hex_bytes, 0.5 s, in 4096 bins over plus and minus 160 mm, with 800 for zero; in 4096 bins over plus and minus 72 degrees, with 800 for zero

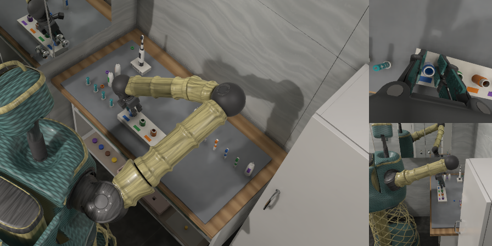R -23 1610 1150, 21 95 22, 71 1 -71, 27. Base. Camera 1688, 10 82 56, 99 -13 0

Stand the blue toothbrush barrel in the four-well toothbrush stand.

7E3803866800800800FF2800800800
